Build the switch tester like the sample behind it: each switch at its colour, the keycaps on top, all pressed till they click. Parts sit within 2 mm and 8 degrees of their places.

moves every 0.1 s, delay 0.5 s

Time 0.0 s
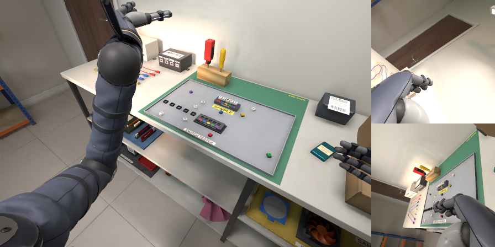C543 R583570299407493536532531589096t515488623i521606624m504606625r487607622l472604602e604618200 L477522379556487582583503444096t515512623i521394624m504394625r487393622l472396602e441604317 E520543

hold
B500500503
B500500511
B500500522
L498500500 B500500534
R498500501 B500500544
B500500552
L499500500 B500500560
L499500500 B500500567
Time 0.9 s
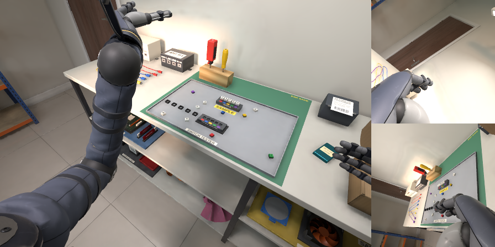C543 R583570299407493536532531589096t515488623i521606624m504606625r487607622l472604602e604618199 L477522379556487582583503444096t515512623i521394624m504394625r487393622l472396602e441604318 E520543

R499499500 B500500572
L498500500 B500500576
B500500578
R500500500 B500500579
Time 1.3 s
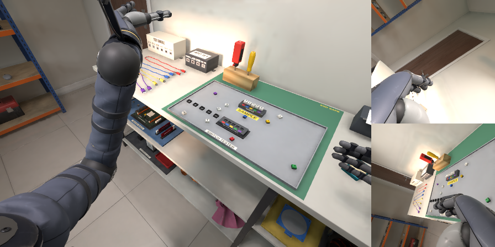C543 R583570299407493536532531589096t515488623i521606624m504606625r487607622l472604602e604618197 L477522379556487582583503444096t515512623i521394624m504394625r487393622l472396602e443604318 E520543

B500500578
B500500576
B500500572
B500500567
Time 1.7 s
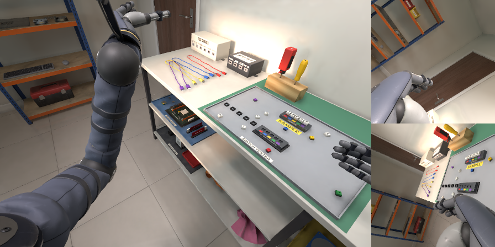C543 R583570300407493536532531589096t515488623i521606624m504606625r487607622l472604602e604618197 L476522379556487582583503444096t515512623i521394624m504394625r487393622l472396602e443604319 E520543

B500500560
B500500551
L501500499 B500500542
R501500499 L502500499 B500500533
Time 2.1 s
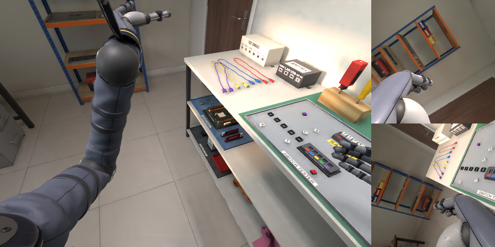C543 R583570300407493536532531589096t515488623i521606624m504606625r487607622l472604602e604618197 L476522379556487582583503444096t515512623i521394624m504394625r487393622l472396602e443604318 E520543

B500500522
L501499500 B500500511
R501500499 L502499500 B505500503
B518500500
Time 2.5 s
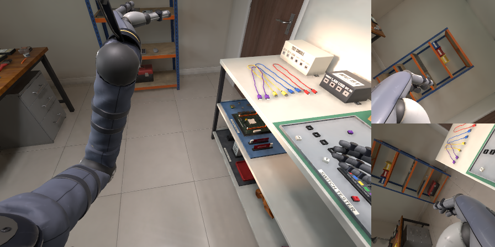C543 R583570300407493536532531589096t515488623i521606624m504606625r487607622l472604602e604618198 L476522379556487582583503444096t515512623i521394624m504394625r487393622l472396602e442604318 E520543

B534500499
B543500499
B544500500
B535500500
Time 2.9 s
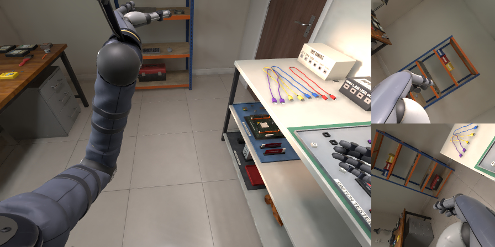C543 R583570300407493536532531589096t515488623i521606624m504606625r487607622l472604602e605618200 L477522378556487582583503444096t515512623i521394624m504394625r487393622l472396602e441604317 E520543

B520500500
hold
hold
B500500500
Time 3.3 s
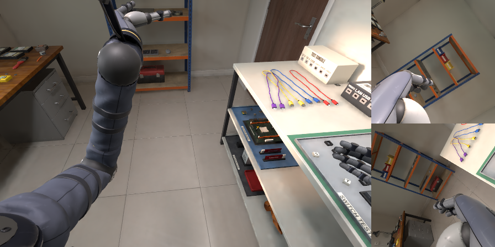C543 R583570299407493536532531589096t515488623i521606624m504606625r487607622l472604602e603618197 L477523378556488582583503444096t515512623i521394624m504394625r487393622l472396602e440604314 E520543

B503500500
B504500500
B505500500
B506500500
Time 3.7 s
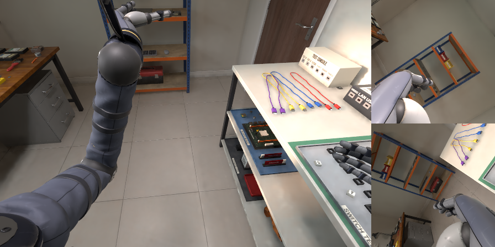C543 R583570299407493535532531590096t515488623i521606624m504606625r487607622l472604602e604618200 L477522379556487582583503444096t515512623i521394624m504394625r487393622l472396602e441604317 E520543

B506500500
B507500500
B508500500
B508500500
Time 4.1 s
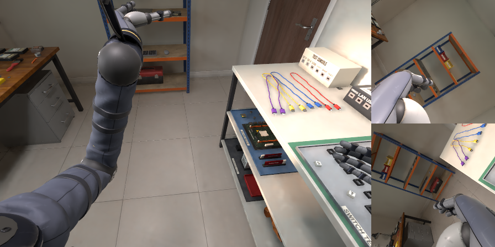C543 R583570299407493536532531589096t515488623i521606624m504606625r487607622l472604602e604618199 L477523378556488582583503444096t515512623i521394624m504394625r487393622l472396602e441604316 E520543

B509500500
B509500500
B510500500
B510500500
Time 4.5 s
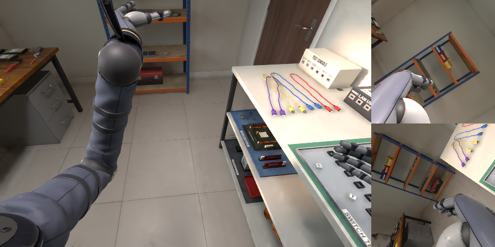C543 R583570299407493536532531589096t515488623i521606624m504606625r487607622l472604602e604618199 L477522378556487582583503444096t515512623i521394624m504394625r487393622l472396602e441604317 E520543

B511500500
B511500500
B511500500
B510500500
